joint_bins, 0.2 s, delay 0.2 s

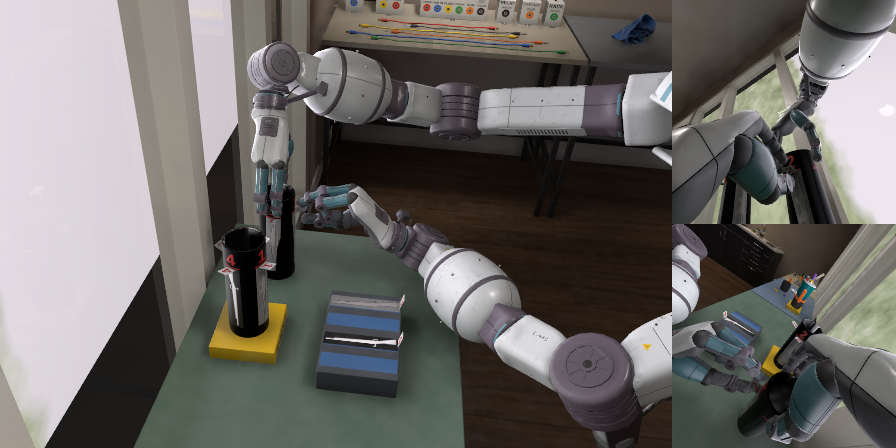R joints 96 43 -38 64 89 -92 -54, 863 -391 191, -2 0 -100, 39 92 -1, 67, tips 22 11 153, 30 99 155, 6 98 155. L joints 88 -4 -89 76 -60 -74 117, 805 -365 165, 93 -33 -18, -24 -15 -96, 8, tips 21 -38 153, 23 -80 154, 9 -53 84. Torso joints 393. Camera 1044 612 846, -24 -78 -58, -96 27 4

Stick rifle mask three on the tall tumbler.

128 128 128 128 128 128 128 112 128 128 128 128 128 128 128 128 128 127 132 129 141 134 126 118 24 128 128 128 128 128 128 128 129 129 128
